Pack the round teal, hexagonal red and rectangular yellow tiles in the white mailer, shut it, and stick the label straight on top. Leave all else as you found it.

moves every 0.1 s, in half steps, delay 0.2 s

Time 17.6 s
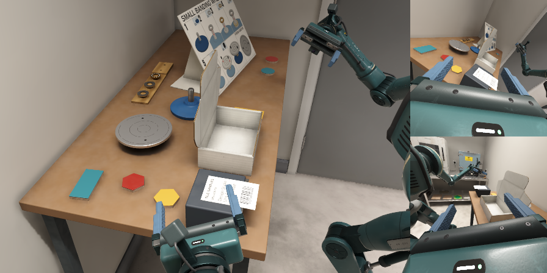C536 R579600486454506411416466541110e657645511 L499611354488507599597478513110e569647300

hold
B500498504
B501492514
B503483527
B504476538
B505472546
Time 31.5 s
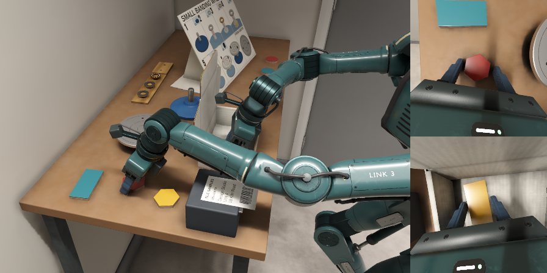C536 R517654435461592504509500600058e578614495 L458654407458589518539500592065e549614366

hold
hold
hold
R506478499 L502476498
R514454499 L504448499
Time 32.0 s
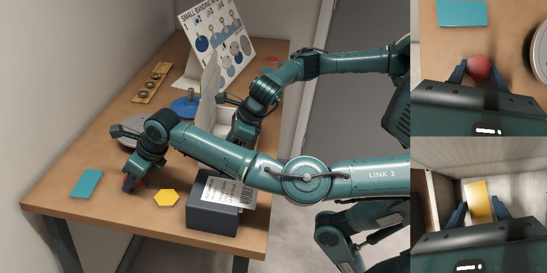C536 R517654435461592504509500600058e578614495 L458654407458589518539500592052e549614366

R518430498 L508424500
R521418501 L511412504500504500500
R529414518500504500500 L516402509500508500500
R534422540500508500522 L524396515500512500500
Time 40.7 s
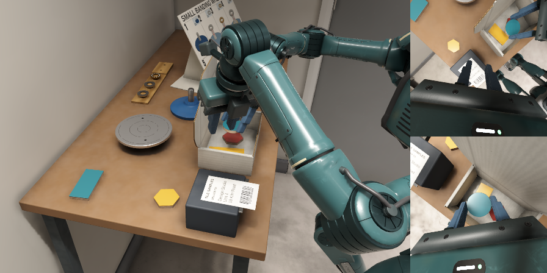C536 R520632436462588473443500582052e583603510 L511604395487594532593500537030e556593327

R492556492
R495542495
R497534497
R498528498500500500511
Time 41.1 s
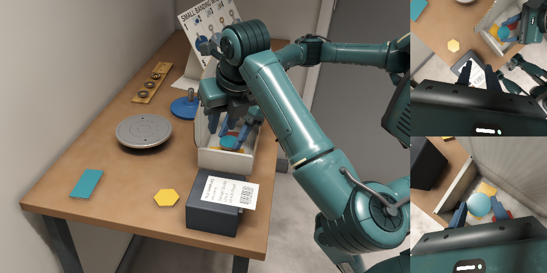C536 R518645434462588473443500582052e583609509 L511604395488594532593500537030e556593327

R500518500
R500506500
hold
hold
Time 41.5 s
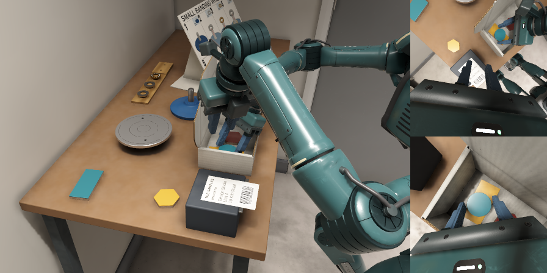C536 R518651433462588473443500582063e583612508 L511604395488594532593500537030e556593327

hold
R507478505
R512454509
R518432514
R520418516 L498500502500502500500
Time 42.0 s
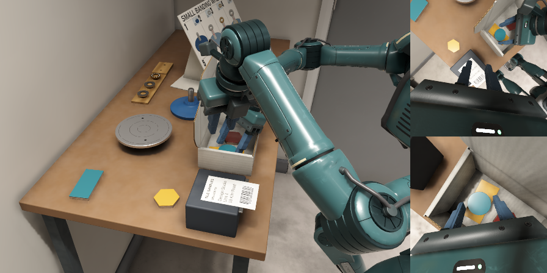C536 R519648434462588473443500582063e583612509 L511604394488594532593500537030e556593327

R520408526502498500500 L494500510496510501500e496488511
R519406539502496498467e512446526 L488500521492518500500e491474525
R513416559503492497500e517450531 L482498531490524500500e483472543
R507426576507488496500 L477496536487528499500e483470553
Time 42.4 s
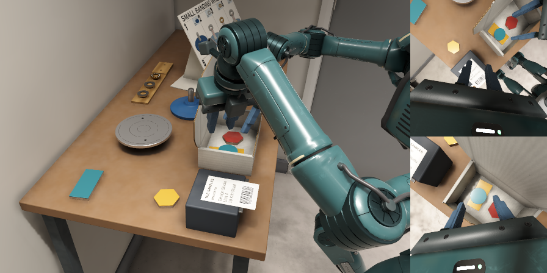C536 R523630439462588473442500581063e584604513 L510604396489595530595501533030e555592328

R507434585509484494500 L475500536487528499500e483466559
R509436584508480492500 L475498536487530499500e487468562
R517444576512474491500 L475498534488530501500e490468564
R522454563514470489500 L475498534488530501500e491466570
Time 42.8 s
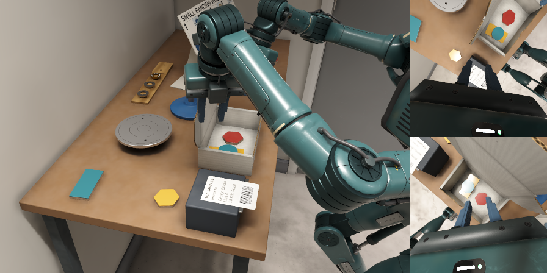C536 R525613456468591474434498575031e589594520 L505603404496597523599501512030e552585339

R517464549516468488500 L475496536486530501500e495470577
R509476541516468490500 L477498534485530499500e500476582
R492484539516468490500e494464483 L480498529490526500500
R472490539516468488500e489450470 L483498522492518500500
